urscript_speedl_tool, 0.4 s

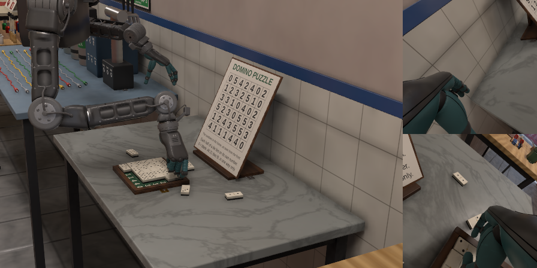R -70 721 1641, -14 97 21, 46 25 -85, 18, tips 17 24 106, 17 70 108, 6 43 69, -10 41 61. L -160 600 2306, 0 100 0, -100 0 6, 96, tips 15 12 123, 21 -106 124, 4 -106 125, -13 -107 122. Camera 755, 1 34 94, 100 -2 0

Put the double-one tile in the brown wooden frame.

speedl(in_tool([0.095, 0.144, -0.069, -0.23, 0.05, 0.19]), a=5) # right
rq_move(206) # right
set_thumb([0.000, 0.000, 0.000]) # right
set_index([0.000, 0.000, 0.000]) # right
set_middle([0.000, 0.000, 0.009]) # right
set_ring([0.000, 0.000, 0.007]) # right
speedl(in_tool([0.000, 0.000, 0.000, 0.00, 0.00, 0.00]), a=5) # left
rq_move(0) # left
set_thumb([0.000, 0.000, 0.000]) # left
set_index([0.000, 0.000, 0.000]) # left
set_middle([0.000, 0.000, 0.000]) # left
set_ring([0.000, 0.000, 0.000]) # left
